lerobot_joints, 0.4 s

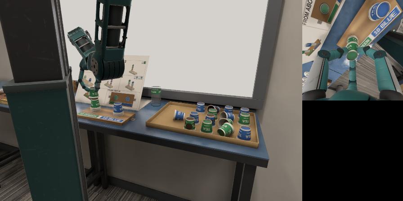R joints -109 12 105 -31 -90 -134, 3 395 130, 0 0 -100, -56 -83 0, 30, tips 0 -23 152, 19 11 152, -21 12 152. Torso joints 745. Base. Camera -27 -532 356, 31 90 -31, 94 -33 -1
{"j1.pos": -109.3, "j2.pos": 12.1, "j3.pos": 104.7, "j4.pos": -31.4, "j5.pos": -90.2, "j6.pos": -134.2, "grip.pos": 20, "thumb_x.pos": 0.0, "thumb_y.pos": -22.8, "thumb_z.pos": 151.9, "index_x.pos": 19.5, "index_y.pos": 11.2, "index_z.pos": 151.8, "middle_x.pos": -21.0, "middle_y.pos": 12.1, "middle_z.pos": 151.6, "t1.pos": 745.1, "forward.pos": 0.0, "left.pos": 0.0, "turn_left.pos": 0.0}

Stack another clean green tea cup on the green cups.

{"j1.pos": -109.0, "j2.pos": 11.0, "j3.pos": 103.0, "j4.pos": -31.1, "j5.pos": -87.6, "j6.pos": -132.8, "grip.pos": 10, "thumb_x.pos": 0.0, "thumb_y.pos": -19.0, "thumb_z.pos": 150.5, "index_x.pos": 12.9, "index_y.pos": 8.1, "index_z.pos": 149.1, "middle_x.pos": -15.7, "middle_y.pos": 9.1, "middle_z.pos": 149.5, "t1.pos": 745.1, "forward.pos": 0.2, "left.pos": 0.0, "turn_left.pos": 0.0}
